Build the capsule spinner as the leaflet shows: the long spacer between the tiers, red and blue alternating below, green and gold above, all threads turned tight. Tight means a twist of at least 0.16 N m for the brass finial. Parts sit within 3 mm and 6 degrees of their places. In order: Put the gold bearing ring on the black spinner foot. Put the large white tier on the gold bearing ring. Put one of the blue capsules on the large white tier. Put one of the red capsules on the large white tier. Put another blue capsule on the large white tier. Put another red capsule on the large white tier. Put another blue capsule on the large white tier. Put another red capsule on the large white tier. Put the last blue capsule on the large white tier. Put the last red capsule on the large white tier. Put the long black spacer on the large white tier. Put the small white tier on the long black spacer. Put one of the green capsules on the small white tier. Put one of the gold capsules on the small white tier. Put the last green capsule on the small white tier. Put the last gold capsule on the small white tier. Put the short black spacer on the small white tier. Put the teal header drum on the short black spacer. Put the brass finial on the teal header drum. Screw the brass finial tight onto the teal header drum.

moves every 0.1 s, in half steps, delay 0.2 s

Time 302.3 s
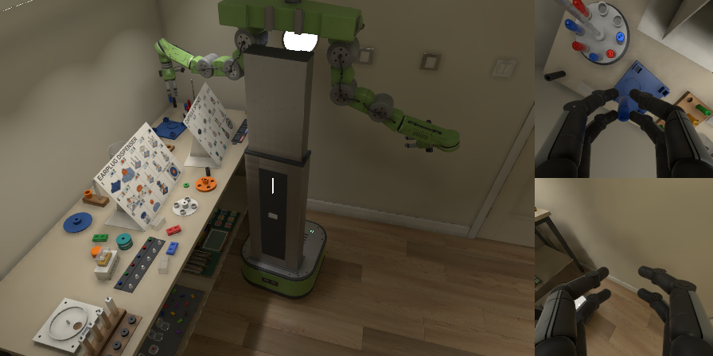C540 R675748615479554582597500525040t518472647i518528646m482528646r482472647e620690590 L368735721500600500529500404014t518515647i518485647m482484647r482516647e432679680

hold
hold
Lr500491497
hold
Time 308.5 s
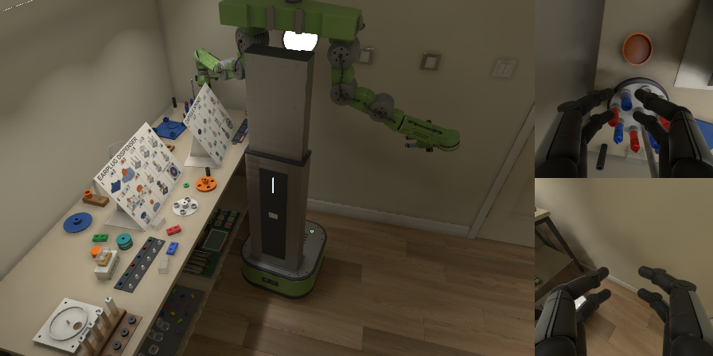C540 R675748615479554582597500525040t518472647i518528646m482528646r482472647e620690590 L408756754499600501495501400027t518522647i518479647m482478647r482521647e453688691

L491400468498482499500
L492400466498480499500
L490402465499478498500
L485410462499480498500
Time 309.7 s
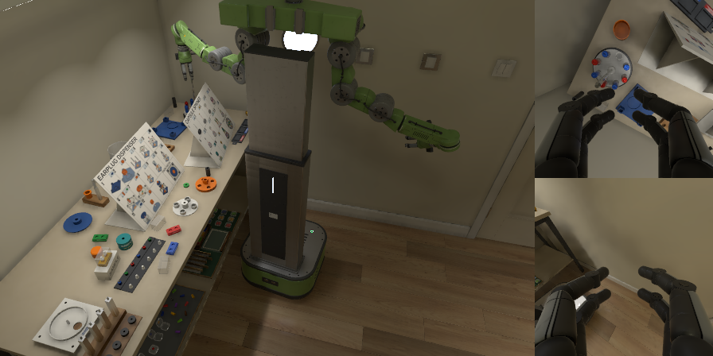C540 R675748615479554582597500525040t518472647i518528646m482528646r482472647e620690590 L387717731501600500531500405025t518521647i518479647m482479647r482521647e442673681

hold
hold
hold
hold
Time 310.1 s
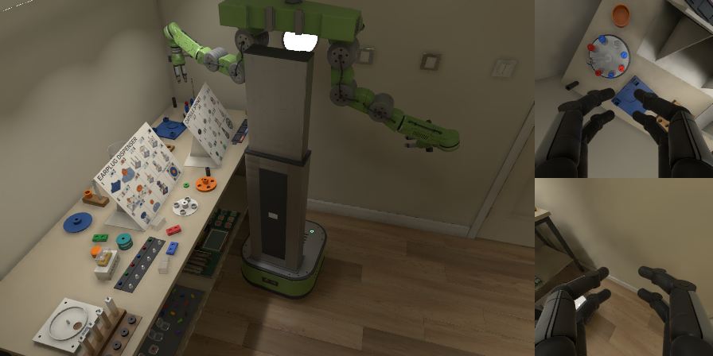C540 R675748615479554582597500525040t518472647i518528646m482528646r482472647e620690590 L382718728500600500533500406025t518521647i518479647m482479647r482521647e440673681

hold
B497501502
B486503507
B471507514
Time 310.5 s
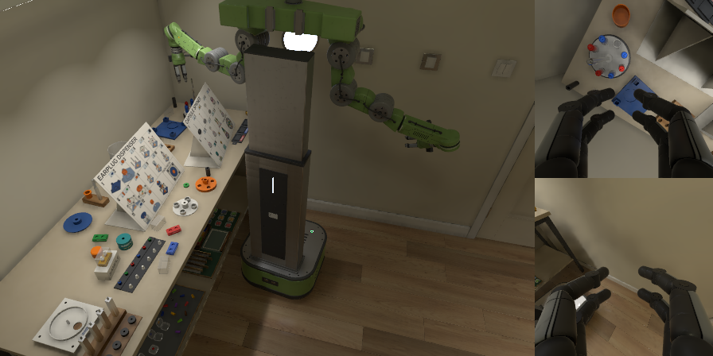C540 R675748615479554582597500525040t518472647i518528646m482528646r482472647e620690590 L382717728500600500533500406025t518521647i518479647m482479647r482521647e440673681

B457510520
B448512525
B443512527
B444512527
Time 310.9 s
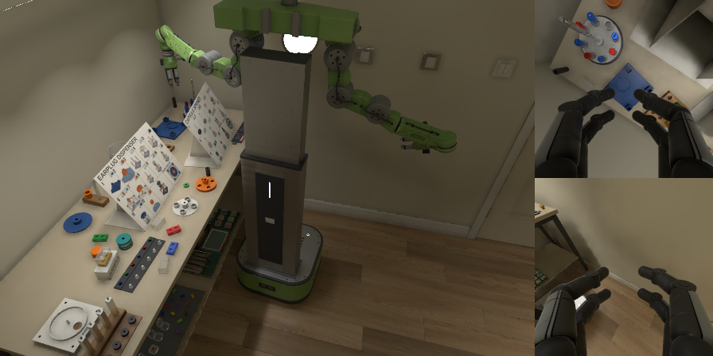C540 R665749610475554580595500530040t518472647i518528646m482528646r482472647e611689581 L367717707500600500538500407025t518521647i518479647m482479647r482521647e427673663

B451511523
B462508518
B476505512
hold
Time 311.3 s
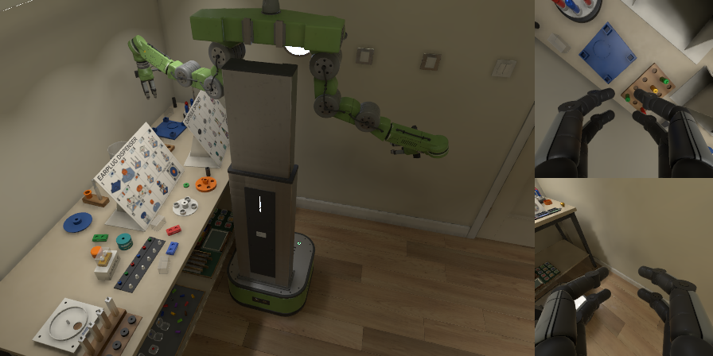C540 R651747601470553579593499536040t518472647i518528646m482528646r482472647e601690570 L347718677501600501544500410025t518521647i518479647m482479647r482521647e412673639

hold
hold
hold
hold
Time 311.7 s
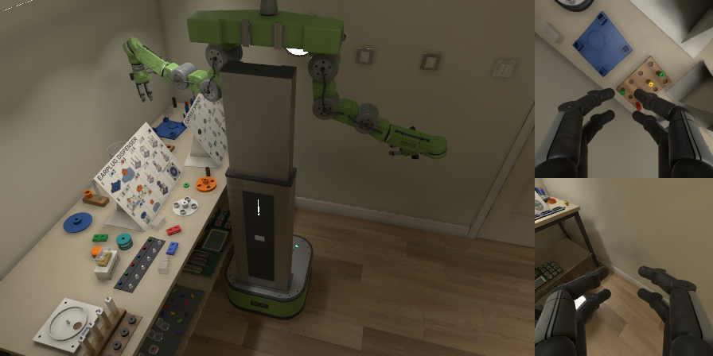C540 R651748602469554578593500537040t518472647i518528646m482528646r482472647e600690569 L347718676500600500545500411025t518521647i518479647m482479647r482521647e410673636

hold
hold
hold
hold
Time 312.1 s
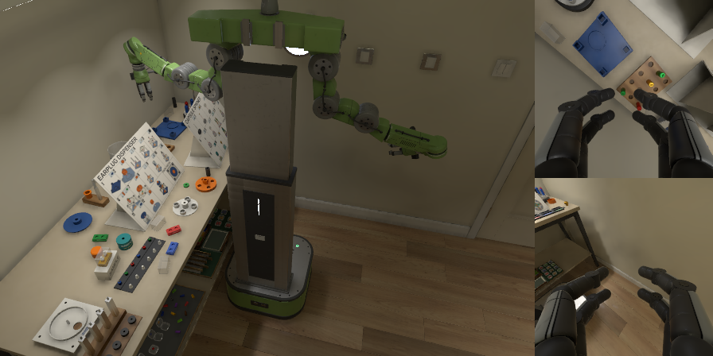C540 R651748601469554578593500537040t518472647i518528646m482528646r482472647e600690569 L346717675500600500545500411025t518521647i518479647m482479647r482521647e410673636

hold
R502508501e500506500 L502506501e500506500
R501520498e500522500 L499520497e500522500
R499534497e500536500 L500536496e500536500
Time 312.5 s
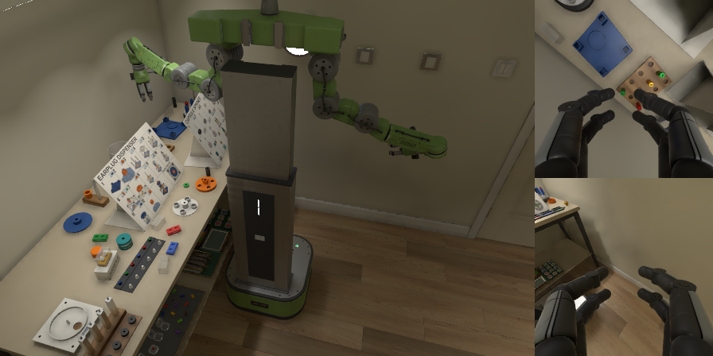C540 R651749602469554578593500537040t518472647i518528646m482528646r482472647e600690569 L346718675500600500545500411025t518521647i518479647m482479647r482521647e410673636

R499542497e500542500 L499540497e500542500
R499536497e500538500 L500534500e500536500
R501522498 L500522500e500524500
hold
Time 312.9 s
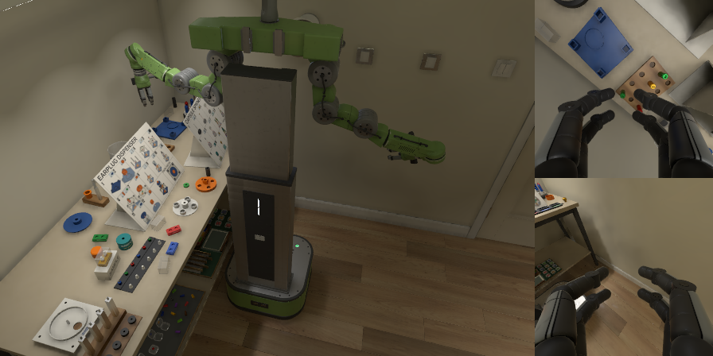C540 R651756601469554578593500537040t518472647i518528646m482528646r482472647e600698569 L346726675500600500545500411025t518521647i518479647m482479647r482521647e410681636

hold
hold
hold
L499500497
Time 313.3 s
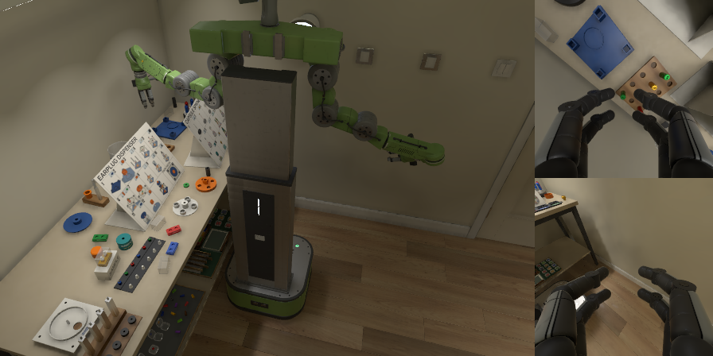C540 R651757601469554578593500537040t518472647i518528646m482528646r482472647e600699569 L346727675500600500545500411025t518521647i518479647m482479647r482521647e410682636

R500500500 L490504489500494500500
L479508475500488500500
L463516457500480500500
L448524441500474500500
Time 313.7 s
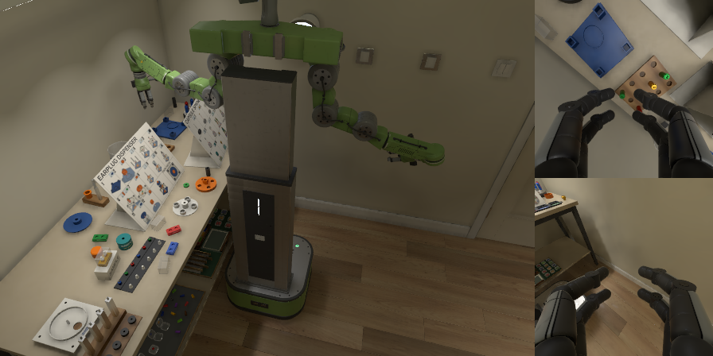C540 R651757601469554578593500537040t518472647i518528646m482528646r482472647e600699569 L344728673500600500548500412025t518521647i518479647m482479647r482521647e409682635

L442530434500468500500
L443532432499468502500
L456542434501470503500
L468552439501472503500
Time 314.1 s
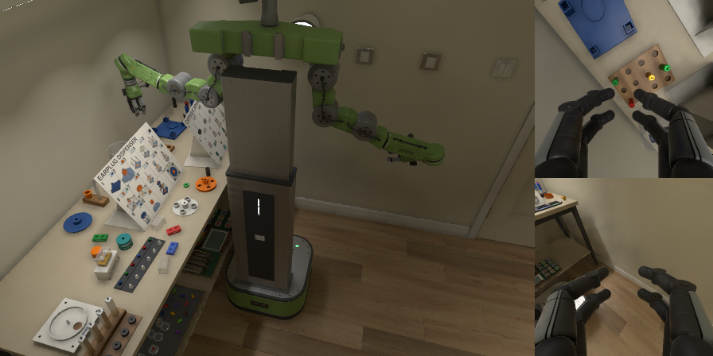C540 R651757601469554578593500537040t518472647i518528646m482528646r482472647e600699569 L333733660501600500565499424025t518521647i518479647m482479647r482521647e403682631

L481566450499476502500
L484574462499482502500
L487584474499488502500
L488584483501494503500
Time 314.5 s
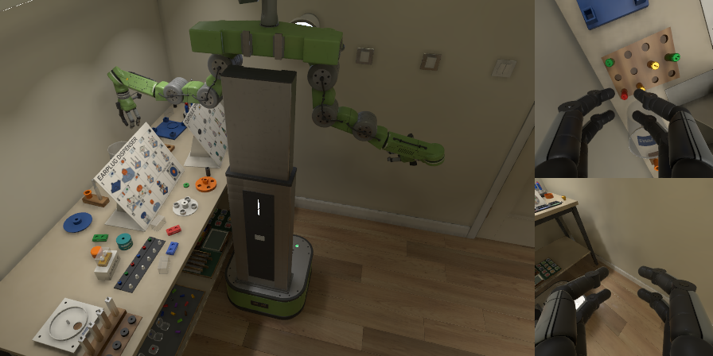C540 R651757601469554578593500537040t518472647i518528646m482528646r482472647e600699569 L328746650501600500577499437025t518521647i518479647m482479647r482521647e400687626

L490568489502496501500
L493546492
L495522496
L501510498499500502500
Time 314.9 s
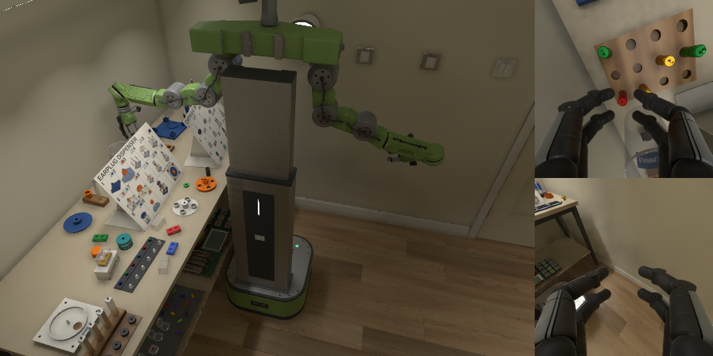C540 R651757601469554578593500537040t518472647i518528646m482528646r482472647e600699569 L325761647501600500580499440025t518521647i518479647m482479647r482521647e398691625

hold
hold
hold
hold
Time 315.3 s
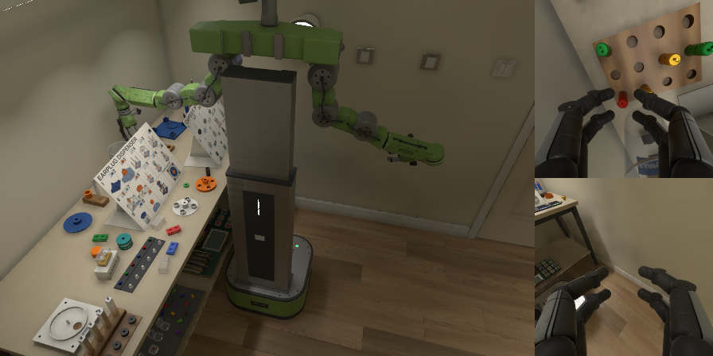C540 R651757601469554578593500537040t518472647i518528646m482528646r482472647e600699569 L326762647500600500580500440025t518521647i518479647m482479647r482521647e399692625

L498506499
L498512499
L500524500
L500532500
L500534500
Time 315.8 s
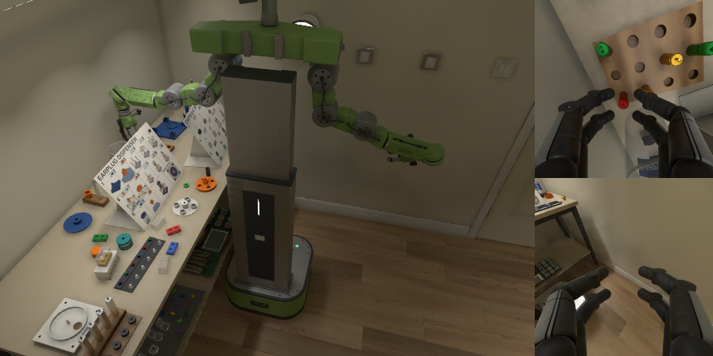C540 R651757601469554578593500537040t518472647i518528646m482528646r482472647e600699569 L325764647500600500580500440025t518521647i518479647m482479647r482521647e398692625

L500528500
L500522500
L500510500
hold
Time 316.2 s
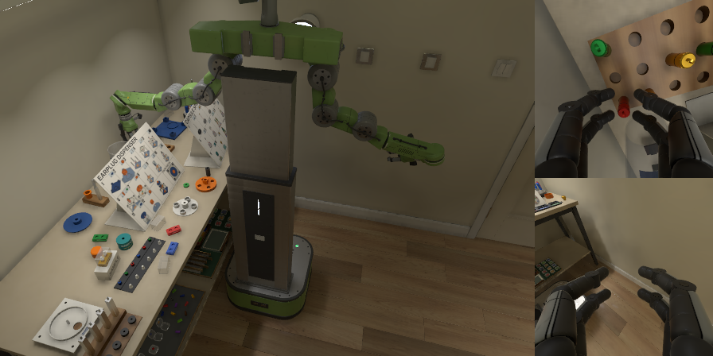C540 R651757601469554578593500537040t518472647i518528646m482528646r482472647e600699569 L325771647501600500580499440025t518521647i518479647m482479647r482521647e397693625

L503502499
hold
Lt500497500i500503500m500503500r500496500
Lt500495500i500505500m500505500r500494500
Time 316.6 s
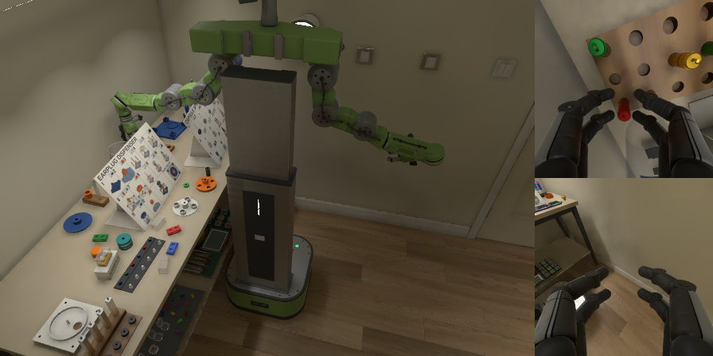C540 R651757601469554578593500537040t518472647i518528646m482528646r482472647e600699569 L325772647500600500580500440025t518521647i518479647m482479647r482521647e397693625

Lt500495500i500505500m500505500
Lt500496499i500506498m500506498r500493498
Lt500491496i500514494m500515494r500485493
Lt500499500i500501500m500502499r500499499
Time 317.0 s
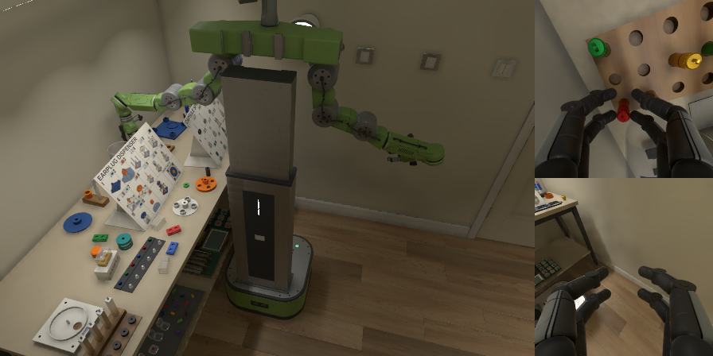C540 R651757601469554578593500537040t518472647i518528646m482528646r482472647e600699569 L325772647500600500580500440016t518516647i518484647m482482647r482517647e397693625

Li500497502m500502500
hold
Lt500502501
Lm500503500r500498500
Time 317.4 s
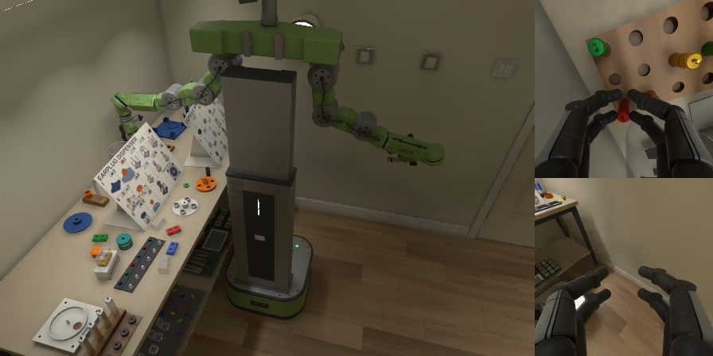C540 R651757601469554578593500537040t518472647i518528646m482528646r482472647e600699569 L325772647500600500580500440011t518514646i518487646m482483647r482517647e397693625

hold
L501494498m500503500r500497500
L501488498
L501476498m500503499r500496499
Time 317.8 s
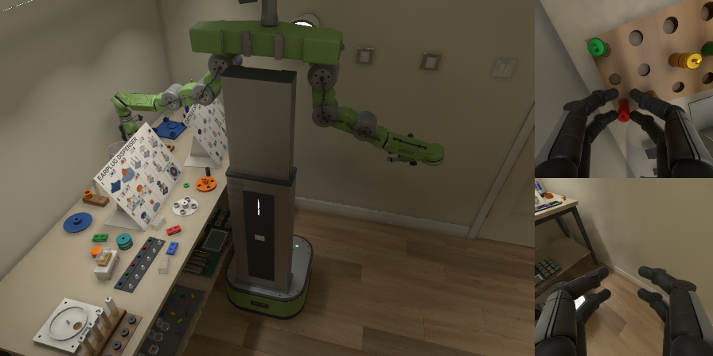C540 R651757601469554578593500537040t518472647i518528646m482528646r482472647e600699569 L325771647500600500580500440014t518515647i518485647m482484647r482517647e397693625

L502464501r500496499
L505446502m500504499e512500499
L506430505500502500500r500495499
L509414509m500504498r500495498
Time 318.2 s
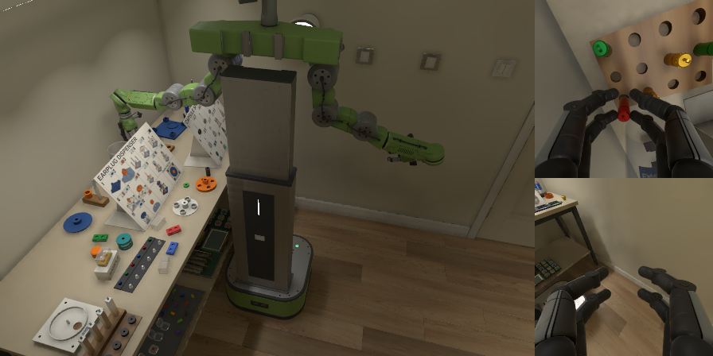C540 R651757601469554578593500537040t518472647i518528646m482528646r482472647e600699569 L325764647500600500580500440014t518515647i518485647m482484647r482517647e399693625

L512404512500502500500
L516400514r500495498
L518402515499502497500m500505498
L524412524499504497500
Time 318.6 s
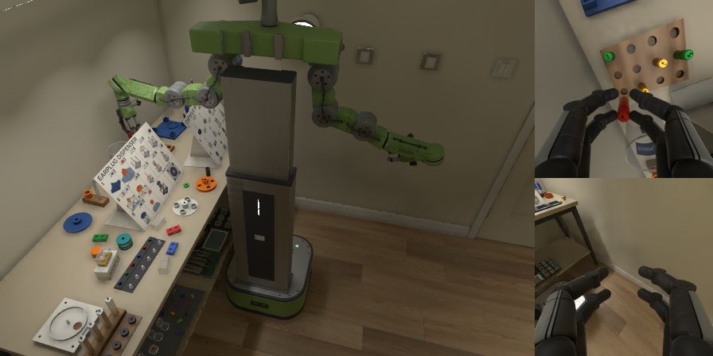C540 R651757601469554578593500537040t518472647i518528646m482528646r482472647e600699569 L328746650499600500579501439014t518515647i518485647m482484647r482516647e401689625

L534424536501506498500r500495498
L549442551501508498500
L560456565499508497500
L567466570499510497500m500506498
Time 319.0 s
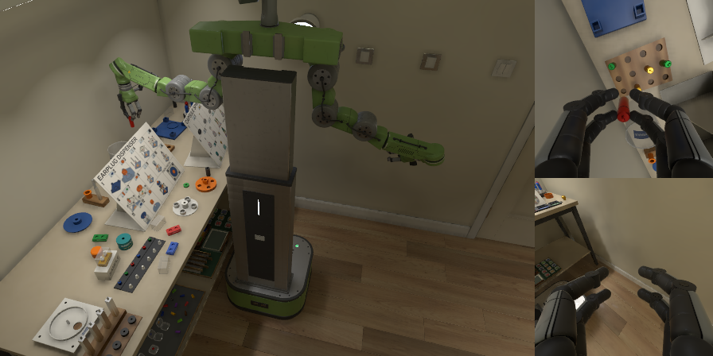C540 R651757601469554578593500537040t518472647i518528646m482528646r482472647e600699569 L334730657499600501576501436014t518515647i518485647m482484647r482516647e405682628

L564468567499510497500r500494498e532488526
L550474554e523492522
L533482537501504498500
L518492517
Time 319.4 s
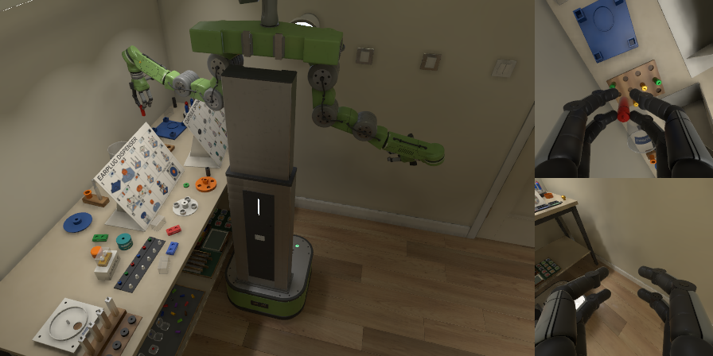C540 R651757601469554578593500537040t518472647i518528646m482528646r482472647e600699569 L347723670499600500573501431014t518515647i518485647m482484647r482516647e412680633

hold
Lm500507498
L498500499
Lr500493498
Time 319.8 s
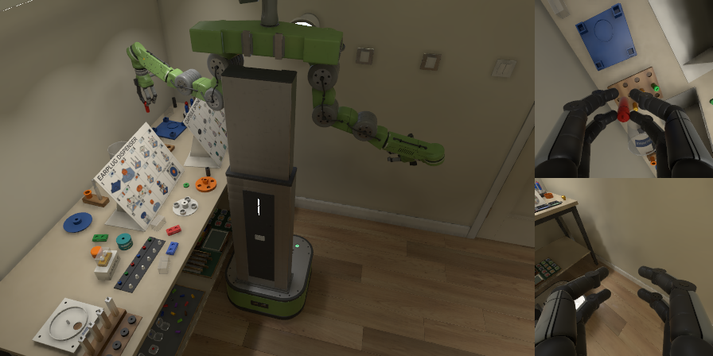C540 R651757601469554578593500537040t518472647i518528646m482528646r482472647e600699569 L349722672500600500572501430014t518515647i518485647m482484647r482516647e413679634

hold
L501498498
R501490498e500488500 L501488498e502490501
R499472497e500472500 L501472498m500507498e502472501
R499458497e500458500 L500458500e500458500
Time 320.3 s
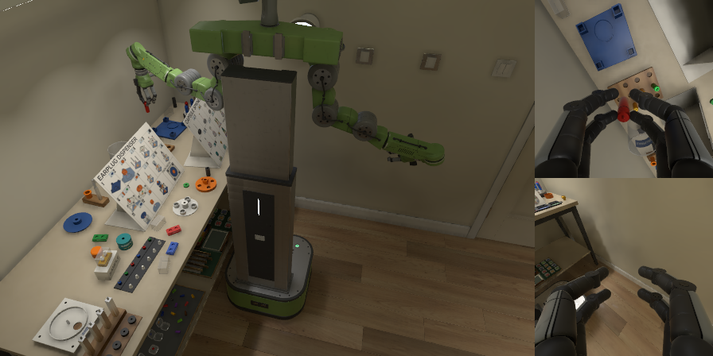C540 R651757601469554578593500537040t518472647i518528646m482528646r482472647e600698569 L349722673500600500572500430014t518515647i518485647m482484647r482516647e413679634

R498454499e500454500 L501454498e500454500
R500460500e500458500 L499460497m500508498r500492497e500460500
R501474498e500474500 L499474497e500474500
R501492498
